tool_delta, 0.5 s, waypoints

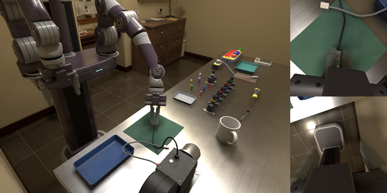R -295 352 536, 0 100 0, -72 0 -69, 94. L 52 526 602, -3 87 -50, -100 0 7, 13. Camera 568, 1 55 84, 100 -2 0

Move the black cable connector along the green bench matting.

R500501500500500500500 L491455500479500536488
